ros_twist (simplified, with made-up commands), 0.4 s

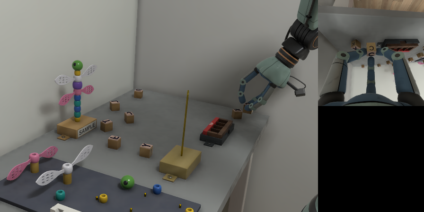R 256 -243 67, 49 16 -86, 28 90 33, 18, tips 0 -19 146, 16 10 146, -11 7 143. Base. Camera 5 792 407, 43 -84 -34, -88 -48 7

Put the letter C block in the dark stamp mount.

twist: {linear: {x: 0.000, y: 0.000, z: 0.001}, angular: {x: 0.00, y: 0.00, z: 0.00}}
gripper: {position: 0.003}
thumb: {thumb_x: 0.000, thumb_y: 0.000, thumb_z: 0.000}
index: {index_x: 0.000, index_y: 0.000, index_z: 0.000}
middle: {middle_x: 0.000, middle_y: 0.000, middle_z: 0.000}
cmd_vel: {linear: {x: 0.023, y: 0.082}, angular: {z: -0.001}}
